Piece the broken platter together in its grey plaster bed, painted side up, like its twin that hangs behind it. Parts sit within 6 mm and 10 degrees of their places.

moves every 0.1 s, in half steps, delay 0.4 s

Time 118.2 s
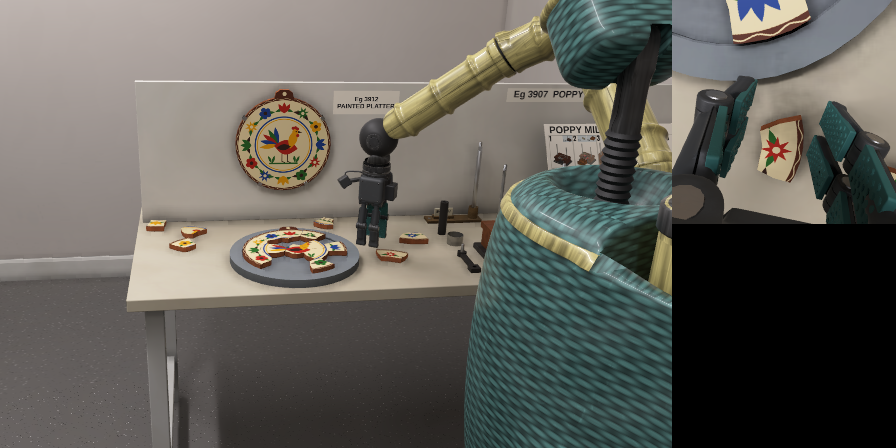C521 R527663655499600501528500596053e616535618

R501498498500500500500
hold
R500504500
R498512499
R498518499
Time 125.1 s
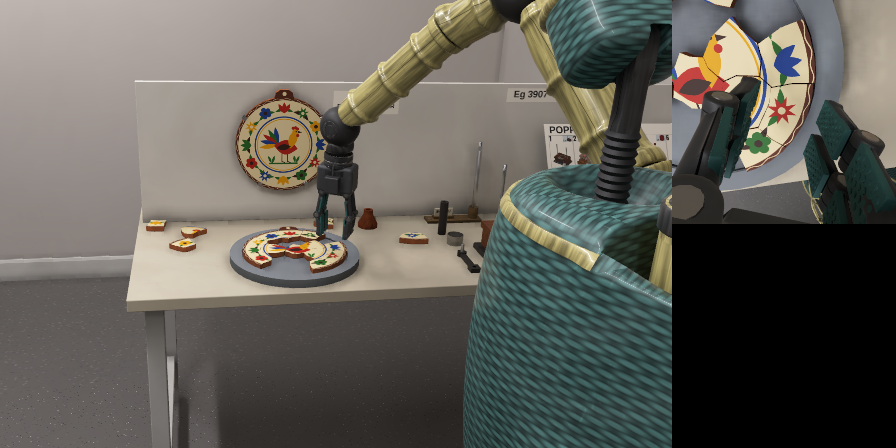C521 R501654643499600500596501470048e577519592

B538502542
B524501528
R504494499
R508494500
hold
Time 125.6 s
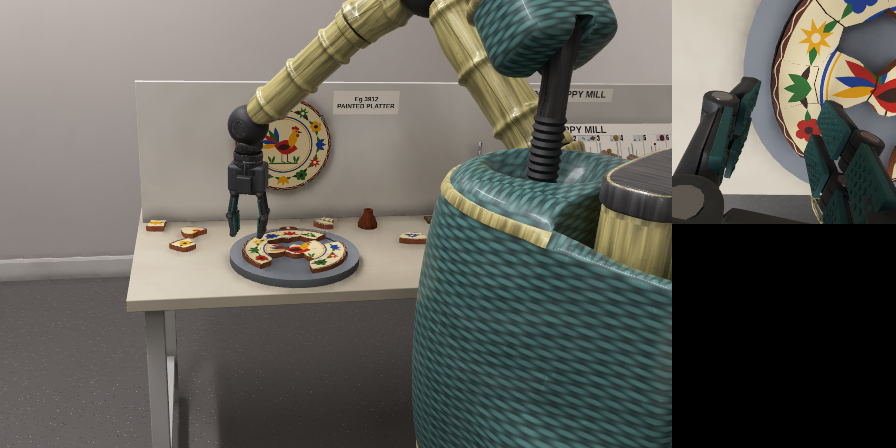C521 R450655639500600500600500490048e536520605

hold
hold
hold
hold
R500500500
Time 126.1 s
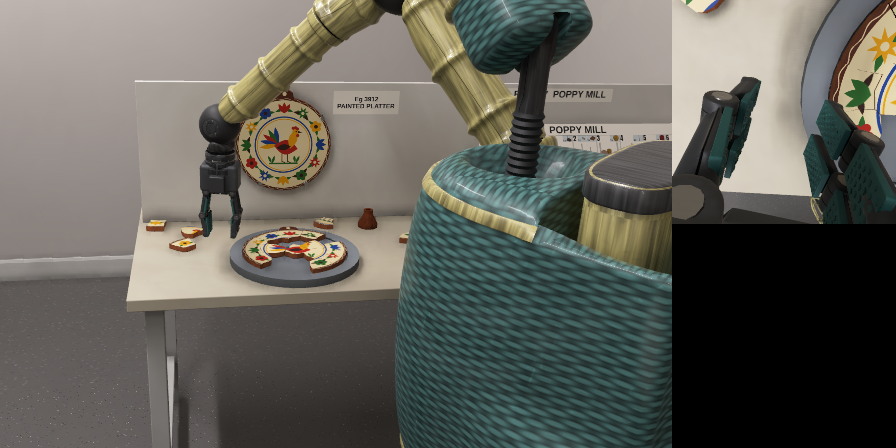C521 R440654638500600500600500495048e527520607

hold
hold
R489500509500500500503
R477504523502500501500
R457510544504498499500
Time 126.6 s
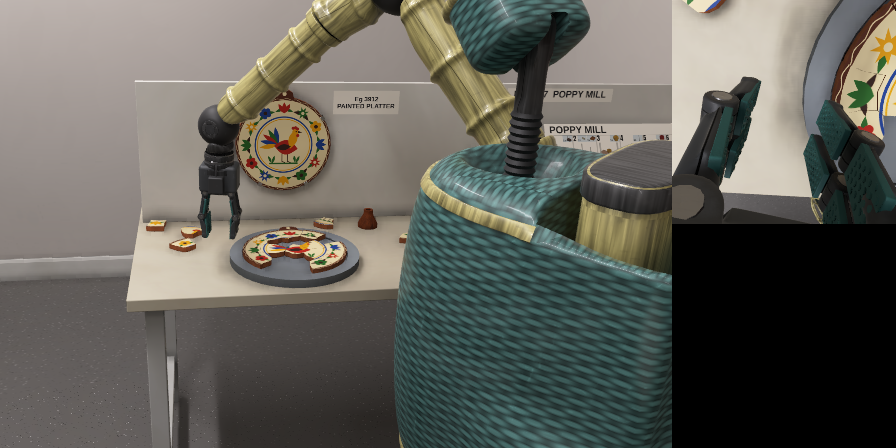C521 R439655637500600500600500495048e527520607

R437510561504498499500
R426512573506498500500
R422514580506498502500e450570530
R420512579508498502500e452578532
R419514581508498500500
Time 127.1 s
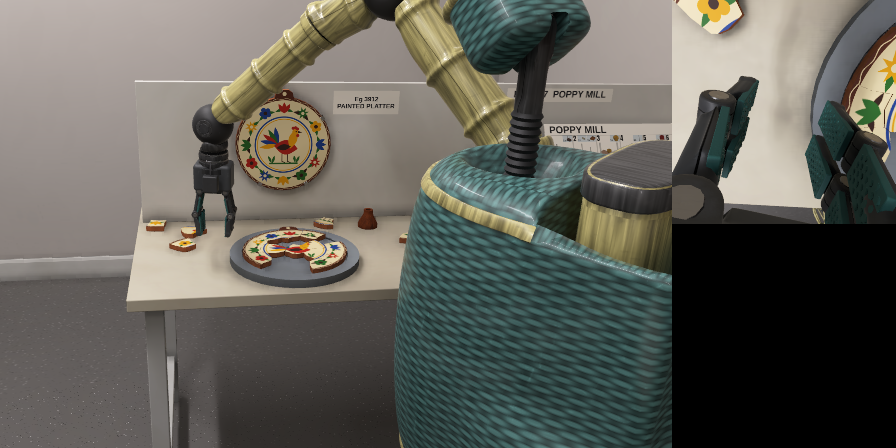C521 R434655643500600502600500496051e523524608

R417514581508498500500
R417514581508498502500
R425514575508498502500
R434516567508498502500
R455520543
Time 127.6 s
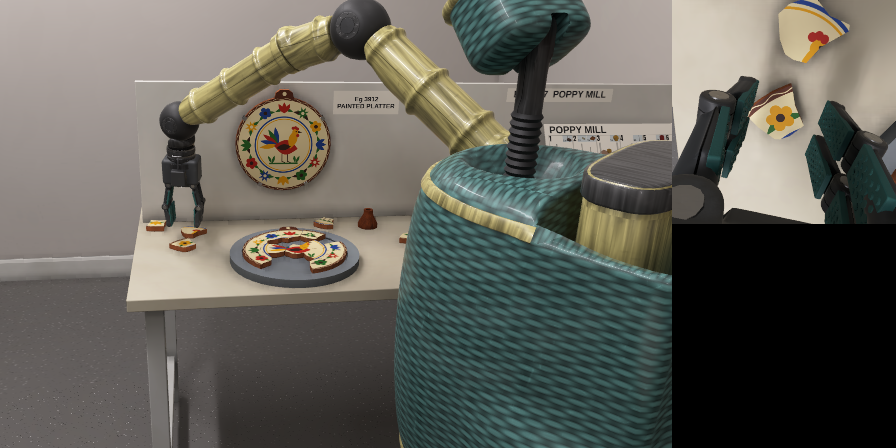C521 R413659664501600506600499498051e509544616

R477522523
R491512510
hold
hold
hold
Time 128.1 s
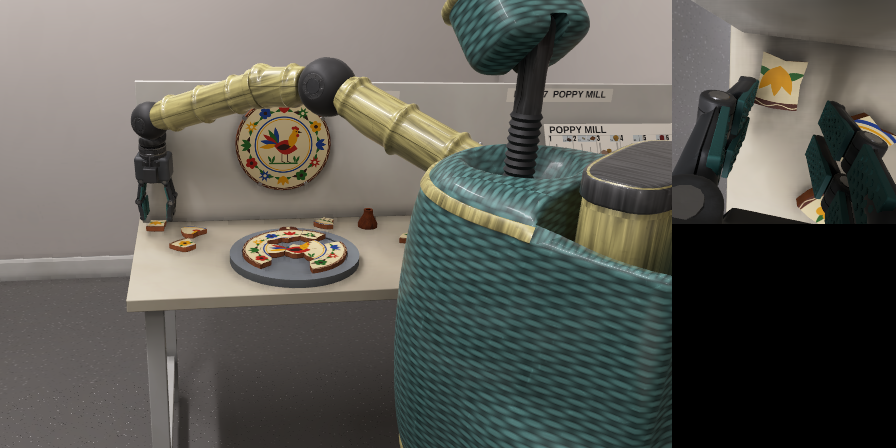C521 R394663682501599511600499499051e495572620

R500510500
R498522501
R498526501
R498520499
R501510498
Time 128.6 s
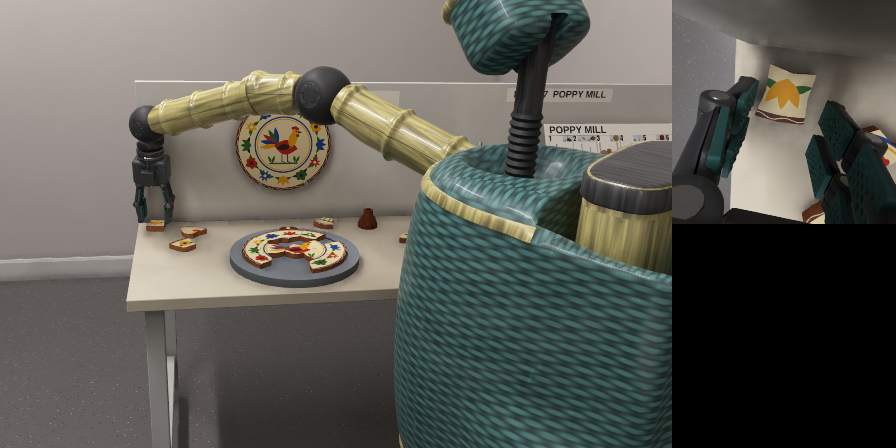C521 R393665683500599512600500499051e494575620

R501502498500500500483
R500500500
hold
hold
R500498500
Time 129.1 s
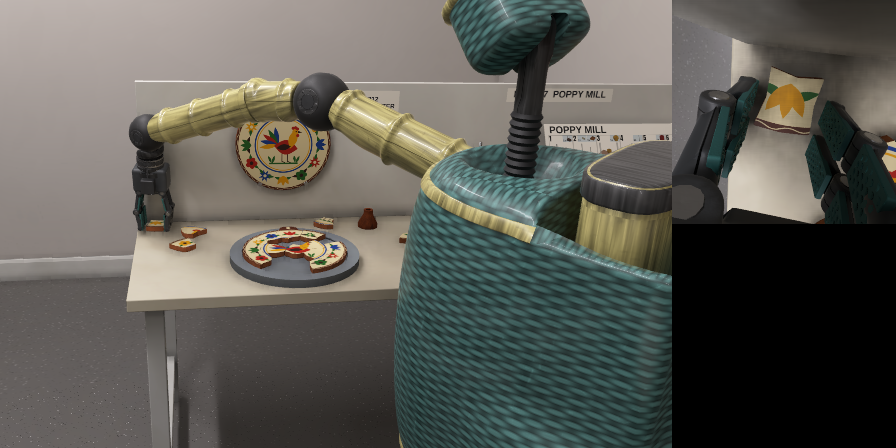C521 R392670683500599512600500499051e494578621

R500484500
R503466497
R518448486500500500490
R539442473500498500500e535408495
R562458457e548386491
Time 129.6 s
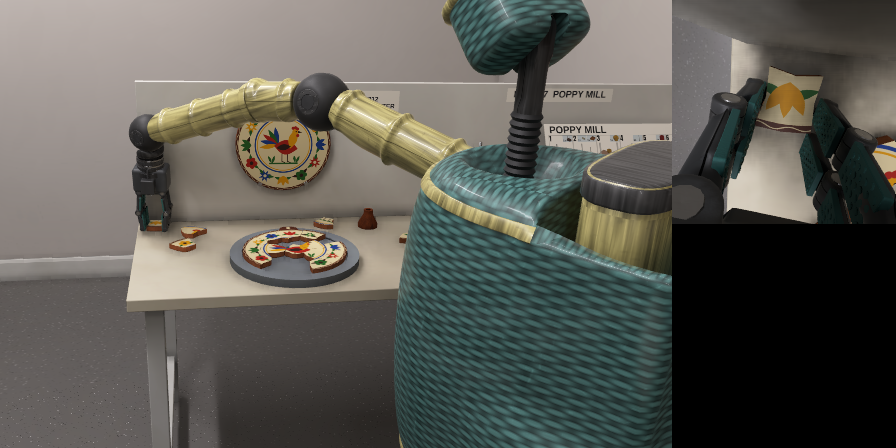C521 R392670683500599512600500499040e493579621

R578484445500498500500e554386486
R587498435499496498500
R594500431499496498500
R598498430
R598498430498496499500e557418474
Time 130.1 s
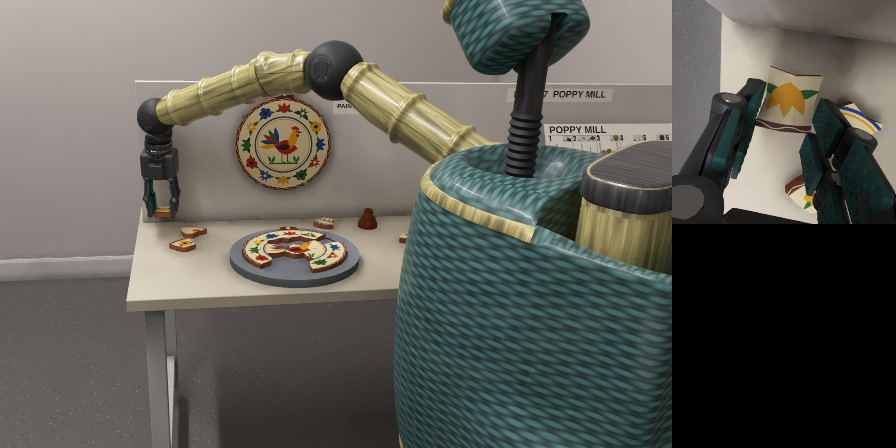C521 R401659678499599512600501500040e501559619

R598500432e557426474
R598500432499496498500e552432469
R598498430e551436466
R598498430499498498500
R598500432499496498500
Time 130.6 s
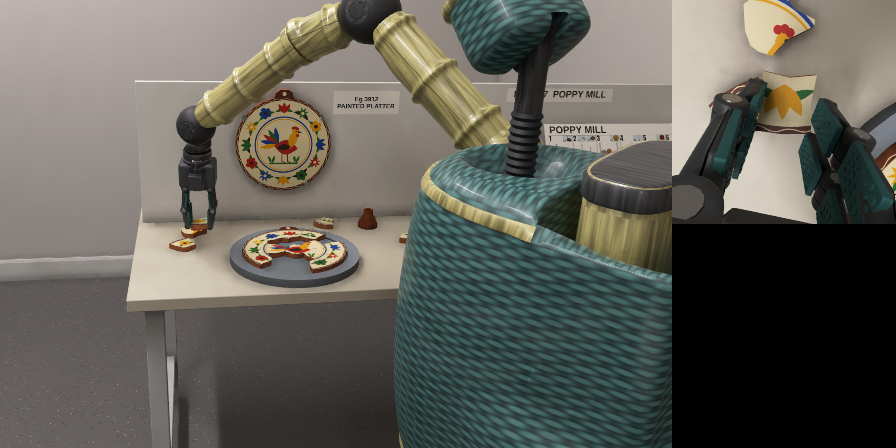C521 R427659660499599513600501504039e516532611

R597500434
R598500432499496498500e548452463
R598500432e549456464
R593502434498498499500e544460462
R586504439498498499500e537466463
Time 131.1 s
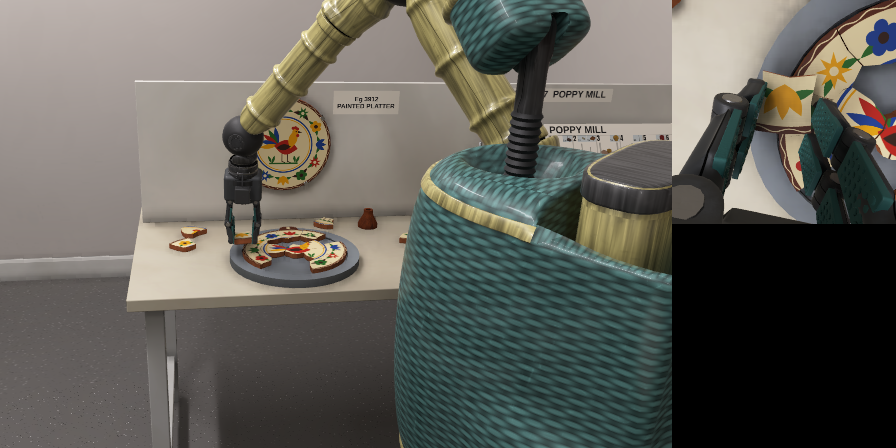C521 R454659641499599513600501507039e531514601

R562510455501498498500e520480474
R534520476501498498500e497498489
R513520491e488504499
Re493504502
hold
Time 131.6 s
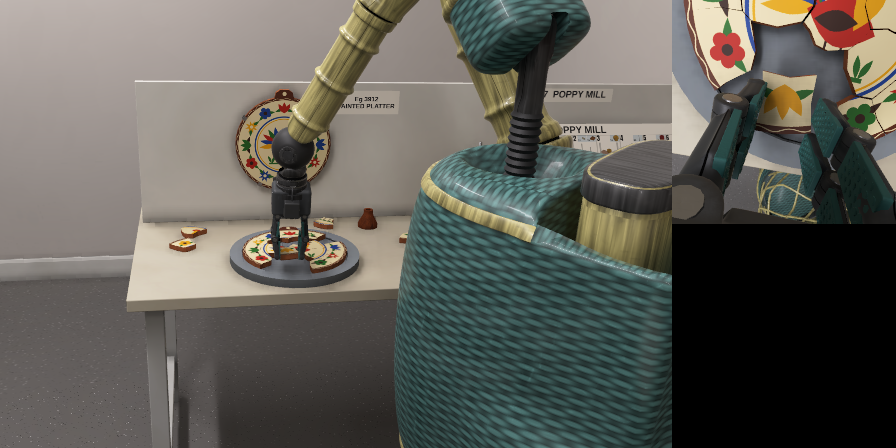C521 R481659623498599512600501510039e543502589

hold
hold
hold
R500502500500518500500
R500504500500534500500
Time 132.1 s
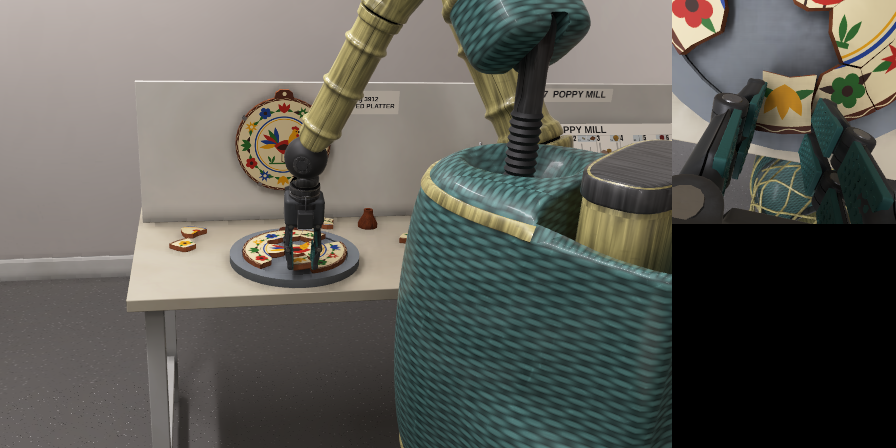C521 R486662620499599512599500510039e542501588

R500508500500524500500
R500512500500508500500
R502512501
R500508500
hold
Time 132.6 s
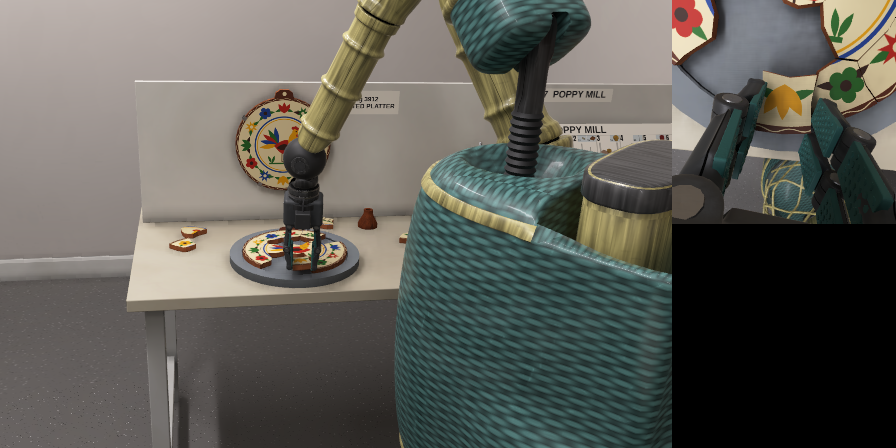C521 R485663620500599512600500497039e540502585

hold
R502500501
R502500499
R502500499
R501500498500500500510
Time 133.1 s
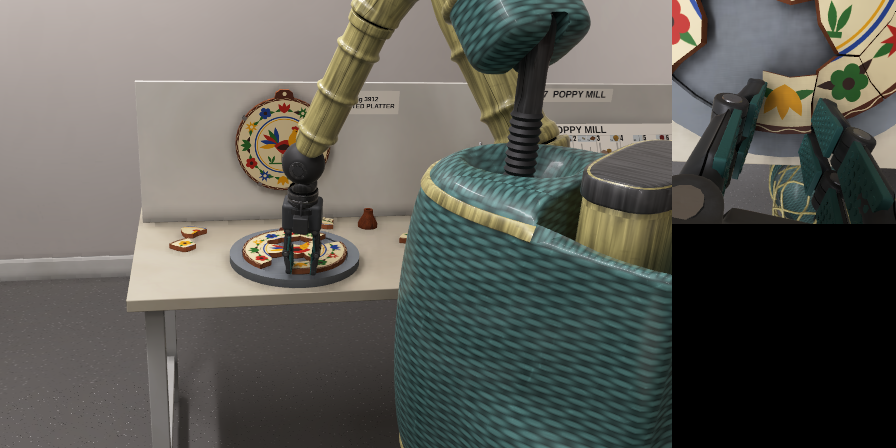C521 R486665620501599512600500494039e537503585

R501500498500500500506
hold
hold
R499498502
R497486503
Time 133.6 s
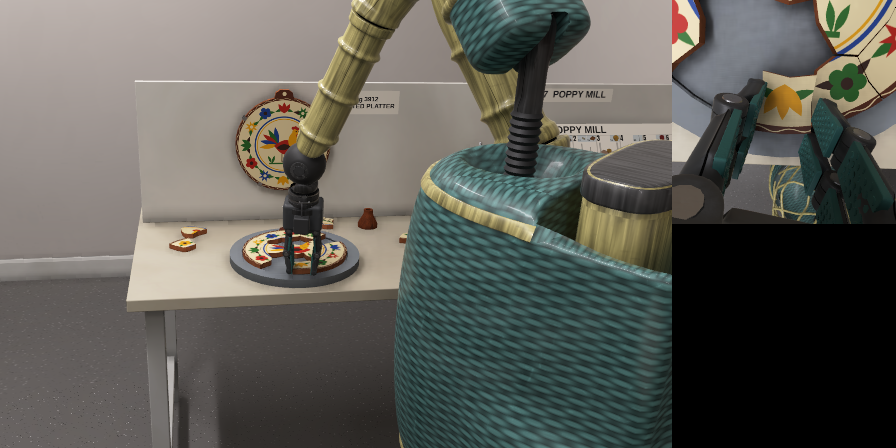C521 R486666620500599512600500494041e537503585

R489474509498498499500
R465476530498494499500
R440488552496490499527
R421498567496486499500
R415502574496486499500e481546578
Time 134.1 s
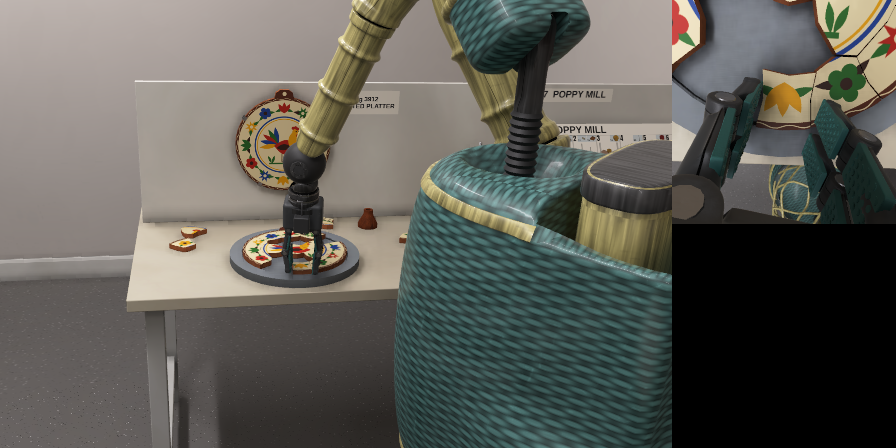C521 R486664620500599512600500494045e538502585

R415502574496486499500e480552580
R413502573496484499500e478554573
R413502573496484501500e475558568
R413502573496484501500e472562565
R413502573498484501500e469566560
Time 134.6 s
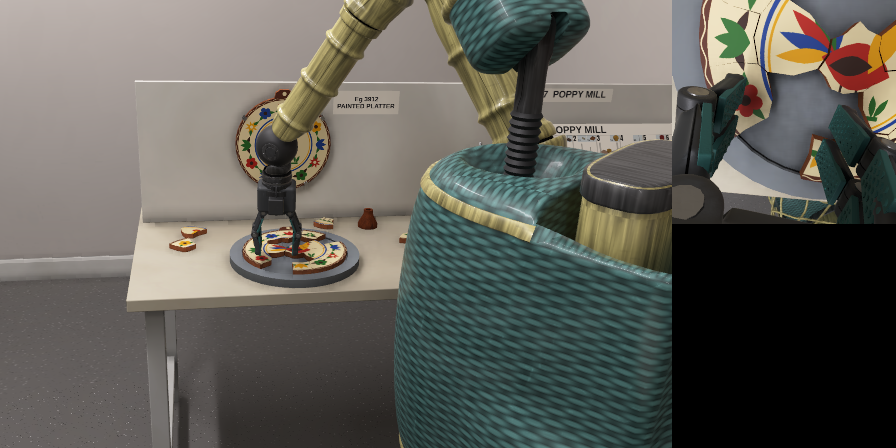C521 R469661634501600509600499504072e537509600

R413504575498486501500e468570555
R413504575498486501500e465576552
R413504573498484501500
R419506569495486503500
R428510559497488503500
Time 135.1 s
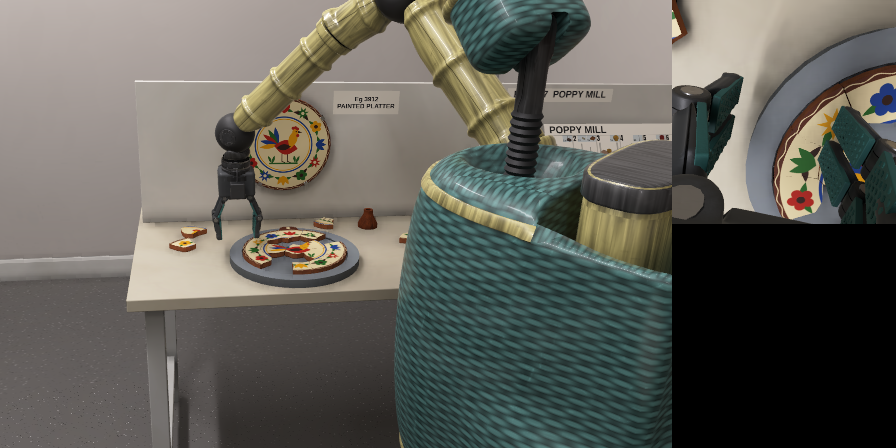C521 R445662655501600504598498519072e530526619

R452518539499492502500
R477522516
R493514504501498502500
R498504499
hold
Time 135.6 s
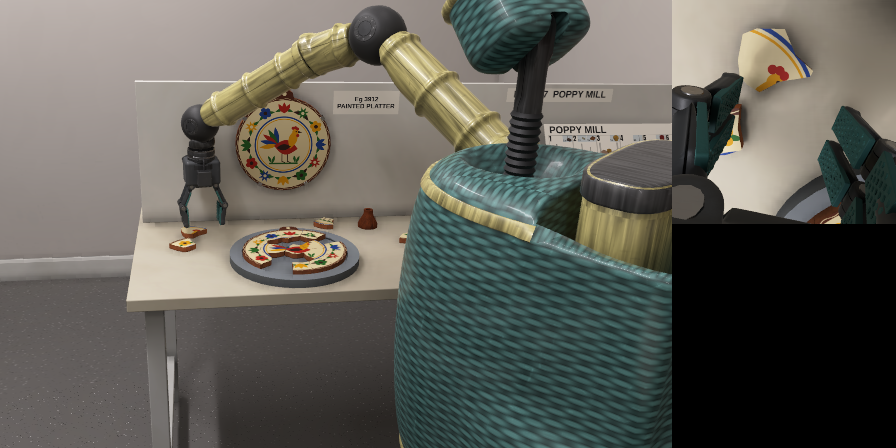C521 R422663674501600500595500532072e519548631

hold
R499508498
R497516497
R496520499
R498516499
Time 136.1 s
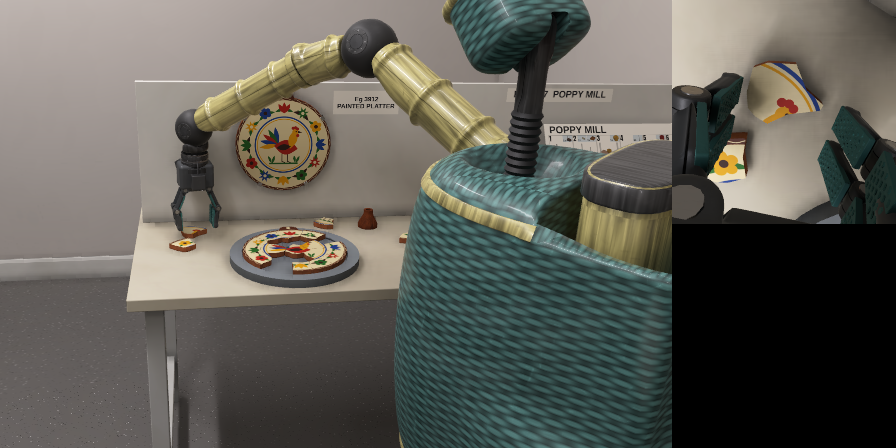C521 R419667677500600500594500534072e516553632

R501510498
R501502498500500500483
hold
hold
hold
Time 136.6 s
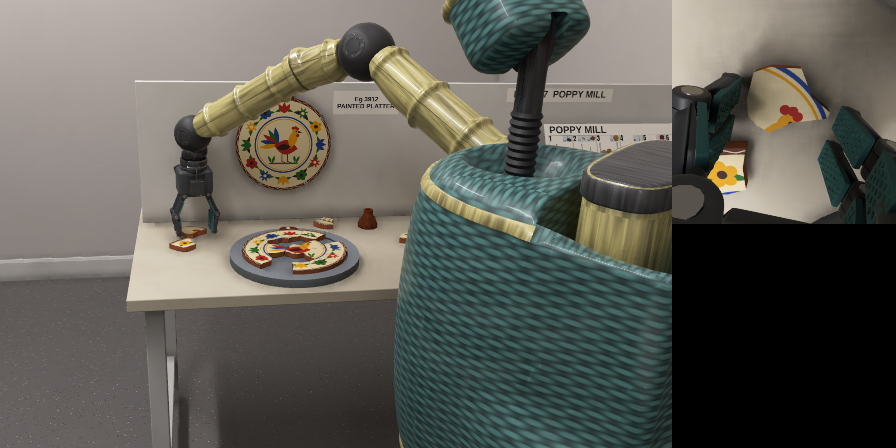C521 R418670676500600500594500534072e515555632

hold
R500498500500500500492
hold
hold
hold
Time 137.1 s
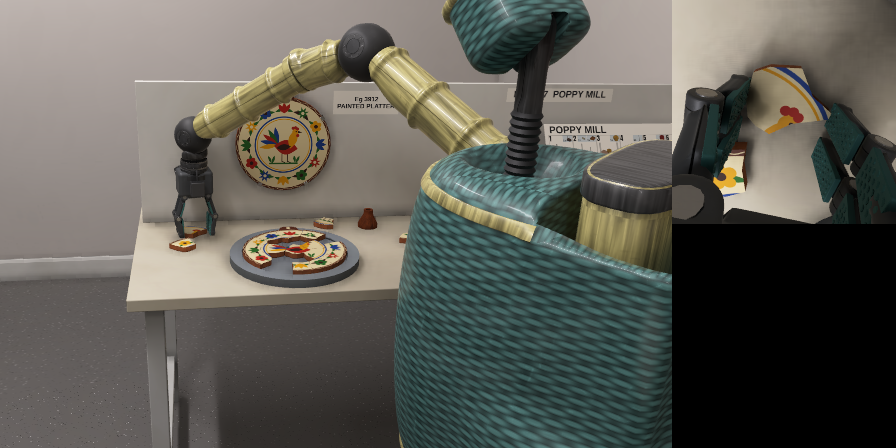C521 R419671676500600500594500534061e515555632

R498486499
R502468499
R521452491500502500500
R544446485e544442498
R574462479500504500500e562432501
R599486471e569428498
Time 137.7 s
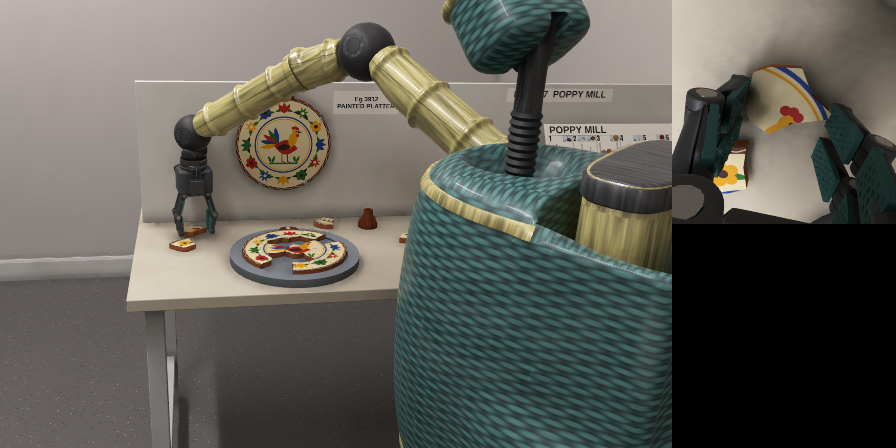C521 R418669676500600500594500534061e515555632

R609498466499504498500e572432495
R611498466499506498500
R611500466
R611500466499504498500
R611500466499506498500e570448488
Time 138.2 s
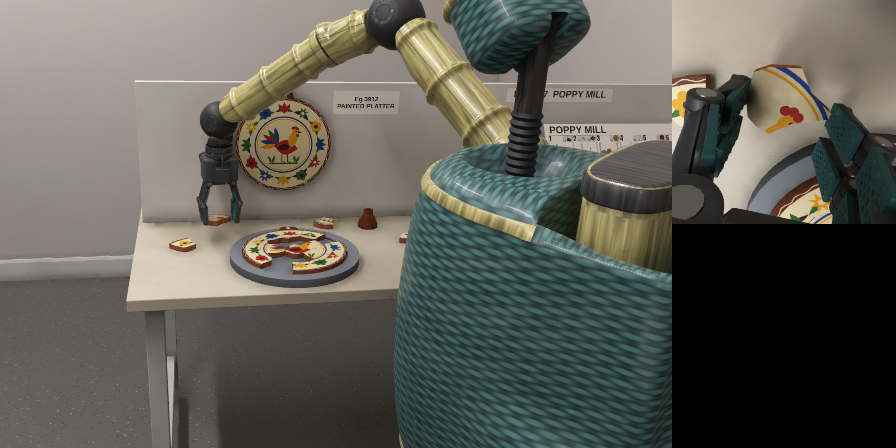C521 R437660671499600500595501531061e528539631

R609498468e570452488
R604500469500504500500e564458487
R593504472500504500500e554466486
R564510480e529482492
R532516490499502498500e508496500
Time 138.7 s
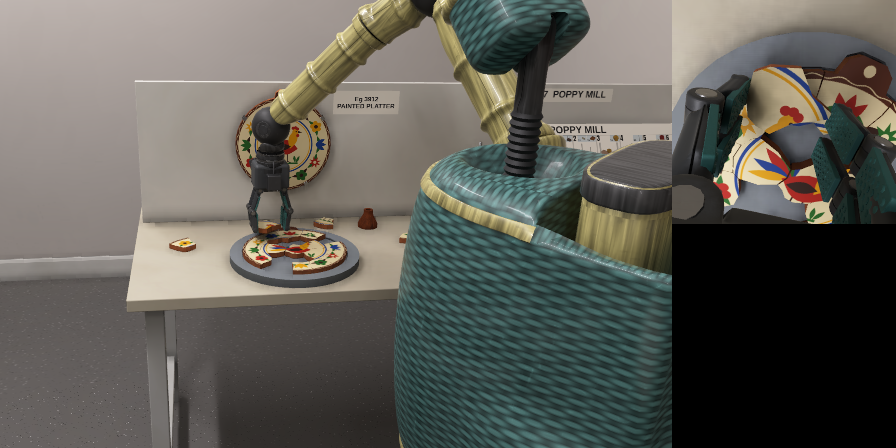C521 R468660662500600500596500526061e548522628

R511512499e498502501
Re498502501
R501498498
hold
hold
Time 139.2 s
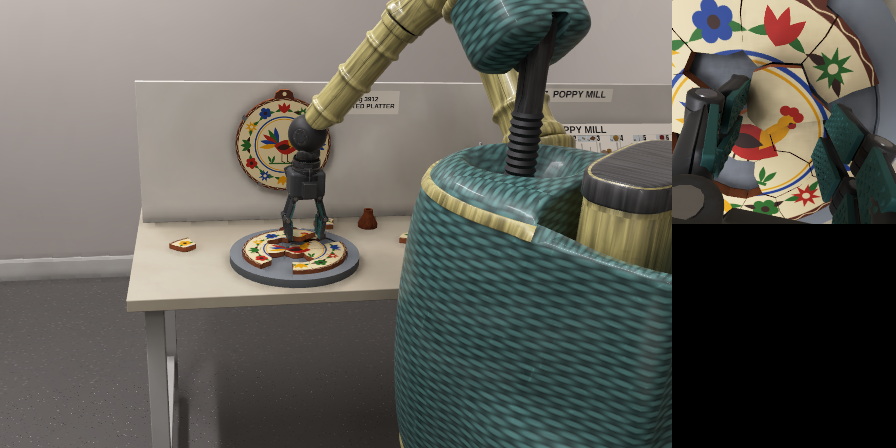C521 R486663657500600500597500524061e559515626

hold
R498502501
R496506501500498500500
R498510499
R500512500
R500510500
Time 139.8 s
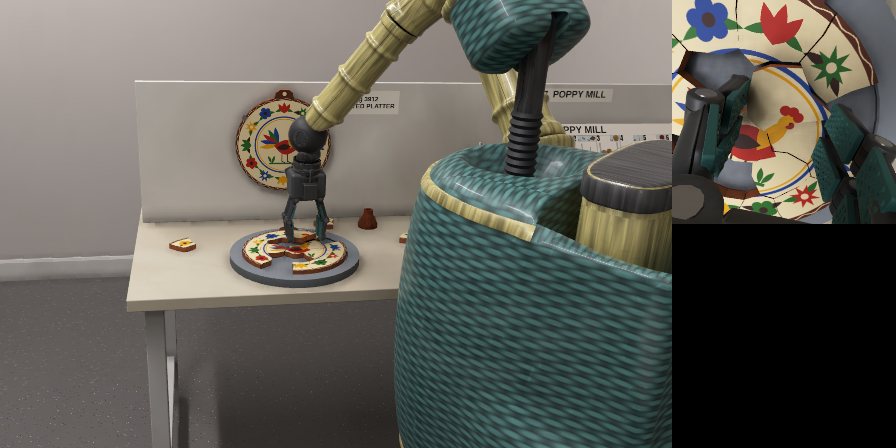C521 R486663657500600500597500524061e559515626

R500508500
hold
hold
hold
R501500498500500500510
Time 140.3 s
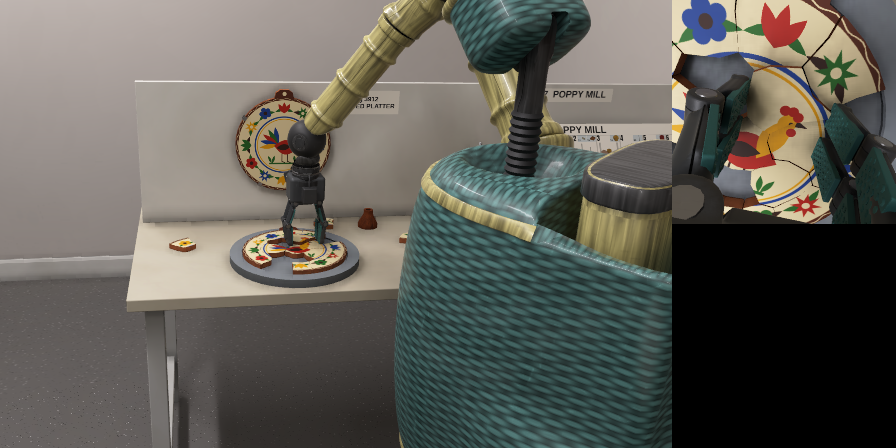C521 R485665657500600500597500525061e557516627

R499500498500500500506
hold
R500500500
R502492501
R506480502500496500500
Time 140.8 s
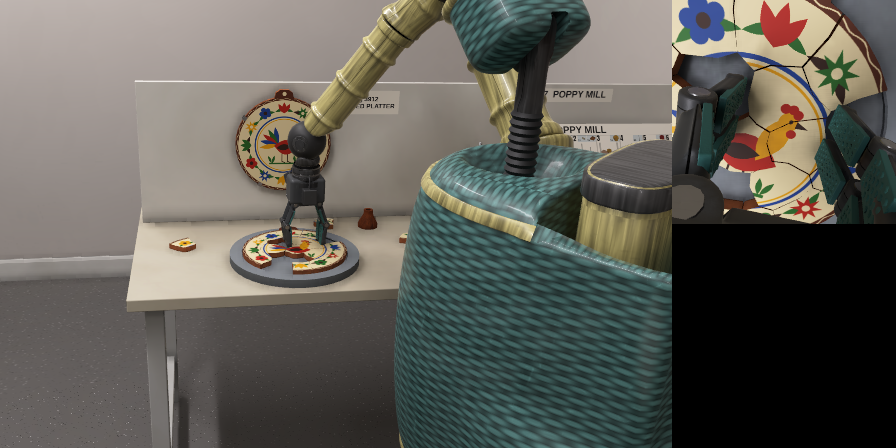C521 R485666657500600500597500525071e557516627

R526476509500484500500
R559480520500466500500e576496525
R585488530500450500494e605504540
R600498536502440501500e619512543
R604502537502436501500
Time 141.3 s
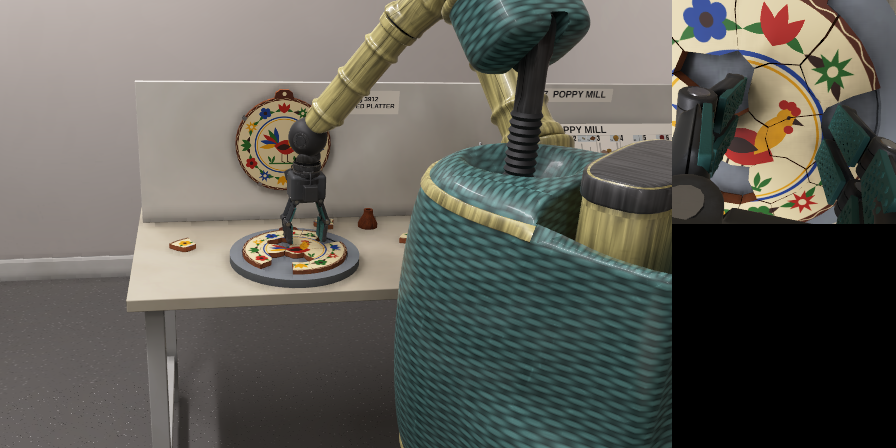C521 R486663657500600500596500528067e559515626

R604502537501434498500
R604502537501436498500
R606502538501436498500e635538529
R606502538501436498500
R606502538501436498500
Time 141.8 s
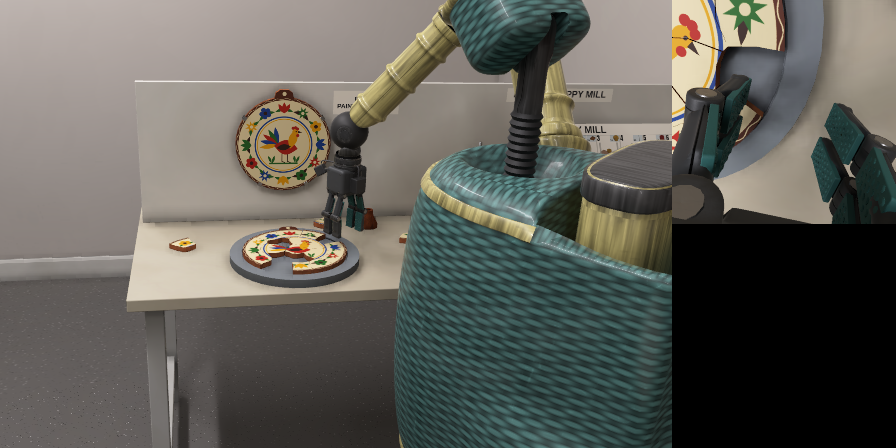C521 R512662667499600500569500572061e587517636

R602502537501438498500e628550504
R594504534501442498500
R574512527501456498500
R541518516501474498500
R515516506501488498500
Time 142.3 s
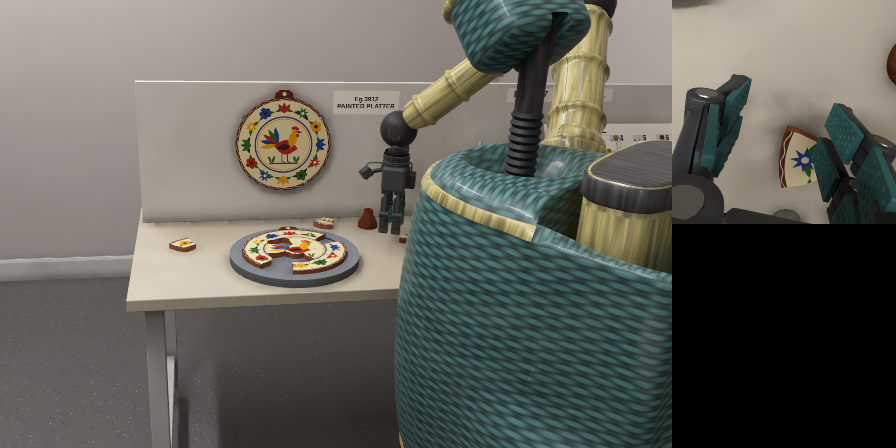C521 R541662677499600500514500599061e625528643

hold
hold
hold
hold
R500508500
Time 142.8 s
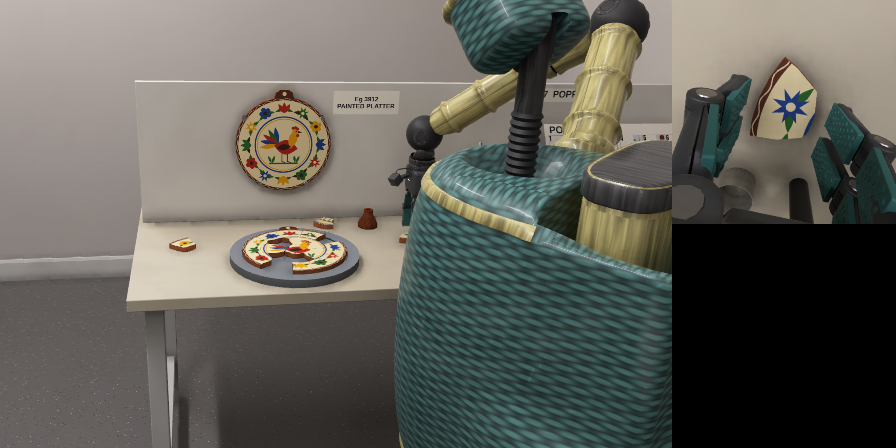C521 R554666682500600499485501599061e644538644

R500518500e495510511
R498522501e495510511
R498520501502502501500e493508509
Re496504505
R501500498500500500483
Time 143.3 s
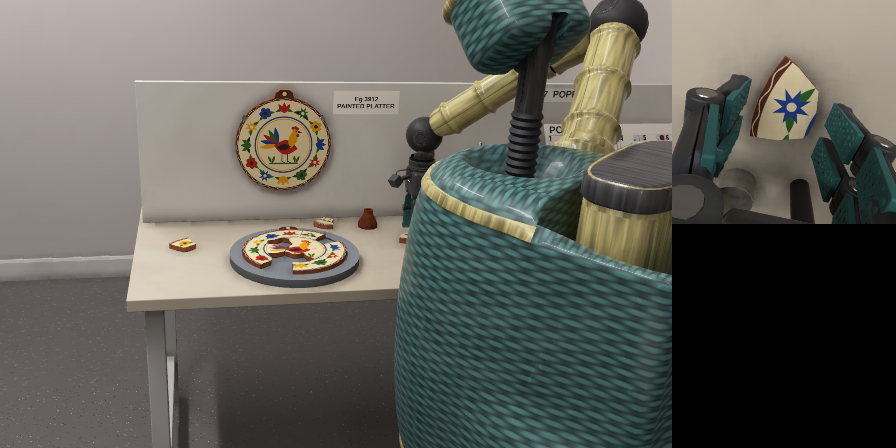C521 R554667682500600500485500599061e643538644

hold
hold
hold
hold
R498498499500500500493
